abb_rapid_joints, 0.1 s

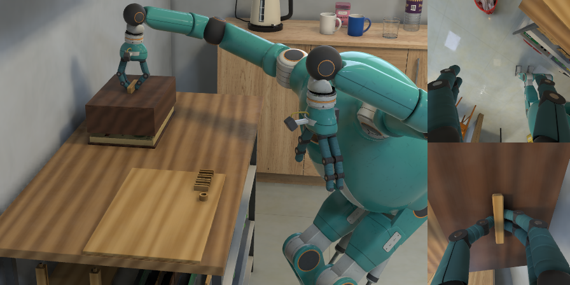R joints 112 94 -63 75 95 -102 40, 550 -503 152, 6 -4 -100, 85 -52 7, 9, tips 0 -13 145, 12 13 146, -12 13 147. L joints 160 108 -99 96 -71 116 -67, 424 454 244, 0 0 -100, 0 -100 0, 126, tips 0 75 145, 12 -74 147, -12 -74 147. Torso joints 314. Base. Camera 1145 1597 876, -36 -85 -39, -92 39 0
T_ROB_R: MoveAbsJ [111.9,93.8,-62.8,74.6,95.3,-102.4,40.1], vmax, fine, tool0;
T_ROB_R: g_MoveTo 9.2;
T_ROB_R: Set_thumb [0.0,-13.3,144.7];
T_ROB_R: Set_index [11.5,13.1,146.2];
T_ROB_R: Set_middle [-11.5,12.9,146.6];
T_ROB_L: MoveAbsJ [160.4,107.7,-99.0,96.3,-70.9,115.5,-66.9], vmax, fine, tool0;
T_ROB_L: g_MoveTo 126.1;
T_ROB_L: Set_thumb [0.0,75.1,145.4];
T_ROB_L: Set_index [11.5,-74.1,146.5];
T_ROB_L: Set_middle [-11.5,-74.1,146.5];
Set_torso [314.1];
Set_base [0.0,0.0,0.0];

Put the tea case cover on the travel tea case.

T_ROB_R: MoveAbsJ [112.1,93.6,-62.7,74.3,95.2,-102.7,40.0], vmax, fine, tool0;
T_ROB_R: g_MoveTo 0.0;
T_ROB_R: Set_thumb [0.0,19.5,123.5];
T_ROB_R: Set_index [11.5,-14.3,131.8];
T_ROB_R: Set_middle [-11.5,-16.5,131.0];
T_ROB_L: MoveAbsJ [160.4,107.8,-99.0,96.3,-70.9,115.5,-66.9], vmax, fine, tool0;
Set_base [0.2,0.0,0.0];
